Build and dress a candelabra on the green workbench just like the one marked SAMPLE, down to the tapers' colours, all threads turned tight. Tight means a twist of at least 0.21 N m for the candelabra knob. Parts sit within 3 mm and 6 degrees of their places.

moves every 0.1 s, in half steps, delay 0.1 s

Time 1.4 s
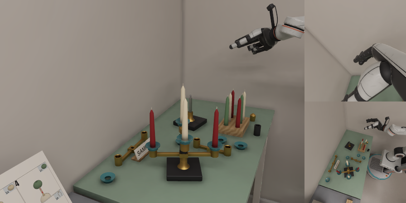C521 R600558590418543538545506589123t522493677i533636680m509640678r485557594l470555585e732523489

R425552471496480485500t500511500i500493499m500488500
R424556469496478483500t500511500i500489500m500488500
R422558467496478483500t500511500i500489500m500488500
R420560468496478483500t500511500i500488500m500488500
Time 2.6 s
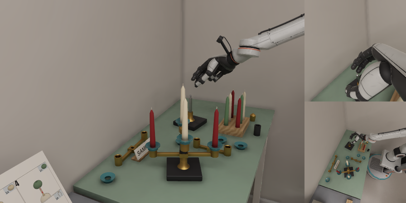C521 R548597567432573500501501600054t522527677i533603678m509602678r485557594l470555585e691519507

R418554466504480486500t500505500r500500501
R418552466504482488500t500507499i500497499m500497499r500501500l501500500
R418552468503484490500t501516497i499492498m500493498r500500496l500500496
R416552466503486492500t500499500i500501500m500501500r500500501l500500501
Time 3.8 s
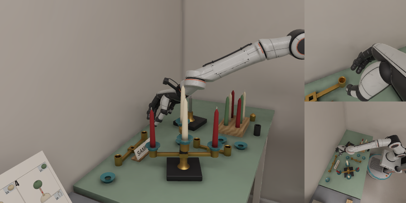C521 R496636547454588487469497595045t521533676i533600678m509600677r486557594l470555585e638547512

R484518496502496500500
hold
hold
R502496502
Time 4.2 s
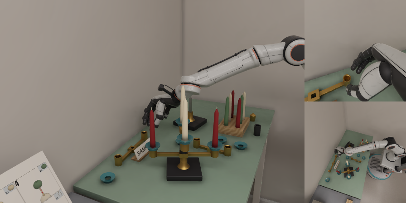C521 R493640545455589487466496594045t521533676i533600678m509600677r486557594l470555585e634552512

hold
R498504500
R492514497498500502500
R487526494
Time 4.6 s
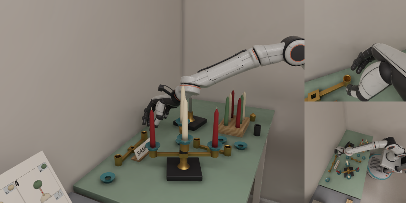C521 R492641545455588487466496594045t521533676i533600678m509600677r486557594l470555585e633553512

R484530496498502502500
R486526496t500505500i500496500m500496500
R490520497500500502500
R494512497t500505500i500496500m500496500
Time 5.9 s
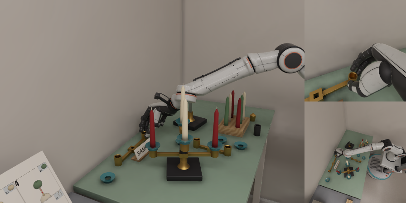C521 R488649544454588486467497594027t522545677i534596678m509592678r486557594l470555585e629559512

Rt501513496i499493499m500491498r500500496l501501496
R504496501t501512497i499494499m499493498r500500496
Rt501508498i500497499m500495498r500500496l501501496
Rt501510497i500497499m500494498r500500496l501501497
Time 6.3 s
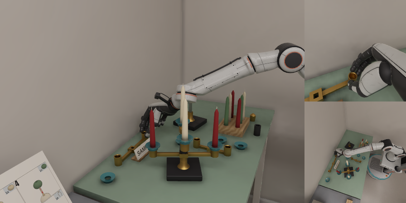C521 R488649544454588486467497594023t522547676i533592678m509589678r486557590l470556581e629559512

R506496503r500500496l501501497
R514496514500504500500t500512497i499496499m500493497r500501496l500501497
R526496530500508500500t500511497r500501496l500500497
R534496541500512500500r499501496l500501497
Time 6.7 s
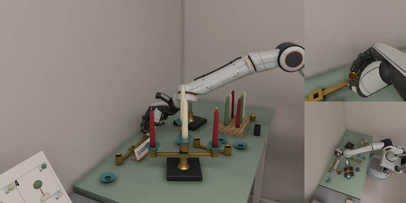C521 R490649546454588487469497595022t522547676i533592677m509589678r486558585l470558576e629558512

R542496546500514500500
R542498546500514500500t501512496r499501497l500501498
R543496551500514500500t501514496i499494499m499492497r500502498l500501498
R543498551500514500500t501512497i499495499
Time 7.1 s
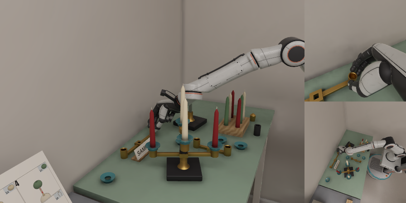C521 R498649556452588492478497598022t522547676i533592677m509589678r486558581l469559573e633554515

R542496548500514500500t501514496r500502499
R540498546500514498500t501516495i499494498m500491496
R538498544500512498500t502517495i499493498m500490496
R531498535500510498500
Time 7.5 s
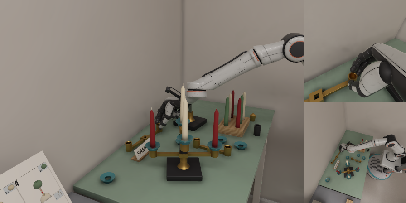C521 R506649567452588497488497599022t521547676i533592677m509589678r486560580l469560572e636550517

R523498523500508500500t501512497i500495499m500493498
R512496512t500504499i500499500m500498499
Rt500499500i500501500m500501500
Rt500499500i499502500m500501500
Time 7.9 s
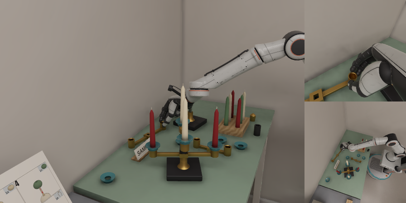C521 R510649571452588499492497600023t521546676i534592678m509590678r486560580l469560572e638549519

Rt500498500i500502500m500502500
Rt500498500i500502500m500502500
R502496500t500492500i500506500m500507500r500499502l500499502
Rt500492500i500505500r500499505l501497504
Rt500494500i500502500r500499505l502496506
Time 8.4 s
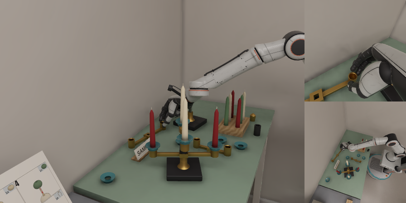C521 R510649571452588499492497600032t521542676i533596678m509594678r486560580l469559573e638549519

Rr500498509l501498507
R500484498t500498501
R497464495m500501500r500499506l500501504
R491448493501494496500t501496500i500502500m500503499l500500503
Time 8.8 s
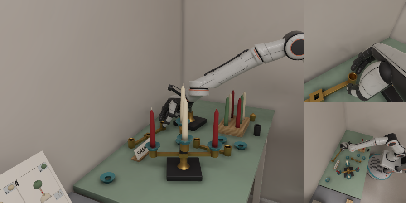C521 R510648571452588499492497600041t521536676i533599678m509598678r486557590l470556581e638549518

R487450492501484492500m500503500r500500502
R478458483504474488500
R468468469506470485500l501500501
R463476460506466485500
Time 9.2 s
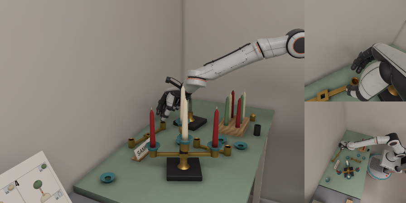C521 R507638569457590495482496598047t522532676i533600678m509601678r486557593l469556584e639547518

R469486465506466487500
R474490470506464487500
R478492473506464487500
R477494475508464489500
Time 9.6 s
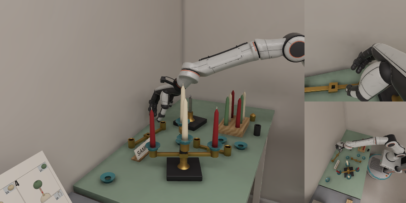C521 R500635560470595491457495590048t522532676i533601678m509601678r486557593l470556585e636551518

R478498473505466491500
R478504471505466491500
R478510473505468491500
R483516479505474495500
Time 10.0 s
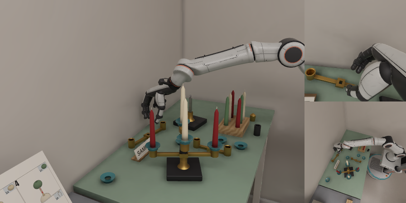C521 R495635554482598489434496575048t522532676i533601678m509601678r486557593l470556585e632556518

R490520488503482496500
R497516495502490498500
hold
hold
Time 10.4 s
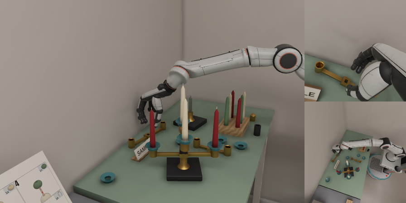C521 R492639550488599490424497565048t522532676i533601678m509601678r486557593l470556585e628561519

R504496503500500502500
hold
R502498500
R502508500
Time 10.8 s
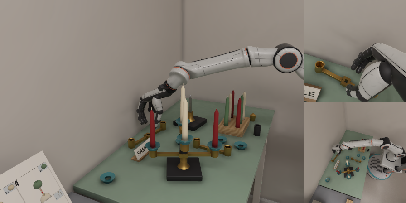C521 R492639551488599490424497564048t522532676i533601678m509601678r486557593l470556585e629561519

R500522498i500501500m500499500
R500534498t500501500
R500538498t500506499i500498500m500497499r500500499l500500499
R500536498t500502500i500499500m500499500r500500501l500499500
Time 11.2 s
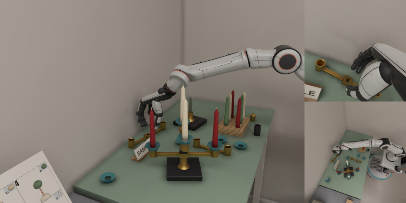C521 R492644550488599490424497564048t522532676i533601678m509601678r486557593l470556585e628562519

R498532498500500500500t500503499m500498499r499500500l500500499
R498526498t500509499i500497500m500495499r500501496l500501497
R498522498t500500501i500501500m500499500r499500500l501500500
R500512498t500504500i500498500m500498500r500500499l501500499
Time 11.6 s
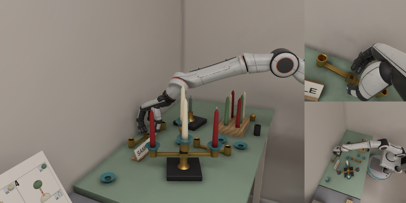C521 R491652550488599490424497564039t522538675i533599678m509597677r486557592l470556583e626566519

R502506498t500494501i500500501m500503501r500500502l500500502
hold
Rr500500502l500500502
hold
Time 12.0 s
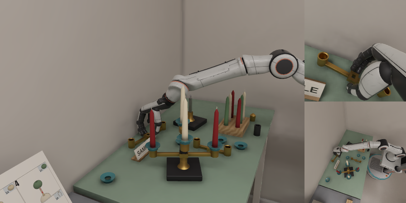C521 R491654549488599490424497564041t522536676i533599678m509598678r486557593l469556584e626567519

hold
R502502500
R502504500
Rt500499500
Rm500501500
hold
Ri500498499m500500501
R504500503t500504500i500493499m500496500
R501496504i500494500m500495500
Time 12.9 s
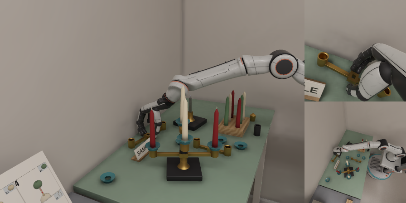C521 R491654549488599490424497564043t521534676i533598678m509599678r486557594l469556585e625567519

Rt500504500m500495500
Rt500504500i500502500m500495500
R504496501t500504500m500495500
Rt500504500m500499500
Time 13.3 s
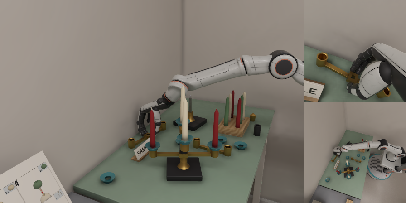C521 R490654550488599490424497564033t522539676i533594678m509593678r486557594l469556585e625567519

R502496500t500499500i500499500m500499500
Rt500506498i500496499m500496498r500500498l501500498
Rt501512496i499493498m500493497r500500496l501500496
Rt501517496i499492498m499491497r500500496
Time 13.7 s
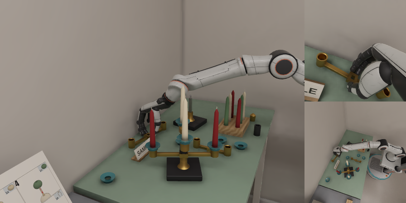C521 R490654550488599490424497564029t522542676i533593677m509591678r486557593l470556584e625567519

Rt501515496r500500496l501501496
Rr500500496l501501496
Rr500501496
Rr500501496l500501497
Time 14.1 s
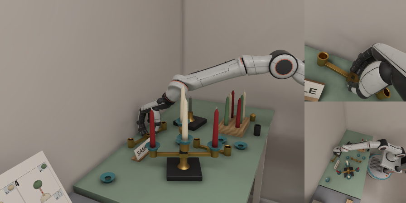C521 R490654550488599490424497564027t522543676i533592677m509591678r486557587l470557578e625567519

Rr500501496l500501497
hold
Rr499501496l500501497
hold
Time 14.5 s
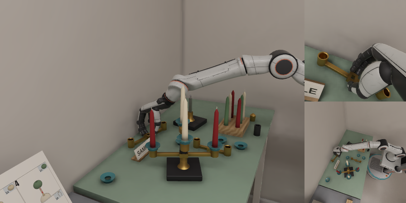C521 R490654550488599490424497564027t522543676i533592677m509591678r486558583l470558575e625567519

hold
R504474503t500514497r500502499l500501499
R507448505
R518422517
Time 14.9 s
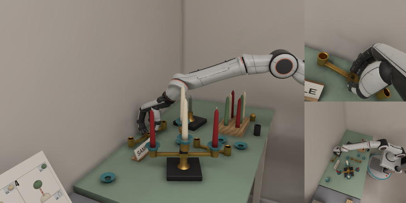C521 R491651550488599490424497564027t522543676i533592677m508591678r486560580l469560573e626566519

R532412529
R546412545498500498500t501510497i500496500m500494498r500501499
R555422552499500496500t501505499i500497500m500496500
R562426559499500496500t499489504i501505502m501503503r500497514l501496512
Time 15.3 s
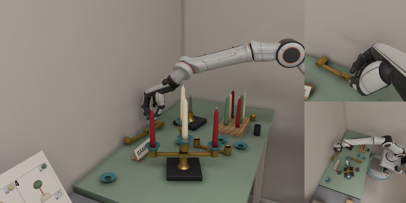C521 R498633557488599490424497565004t523558672i533585676m508581675r486561580l469560572e632556521

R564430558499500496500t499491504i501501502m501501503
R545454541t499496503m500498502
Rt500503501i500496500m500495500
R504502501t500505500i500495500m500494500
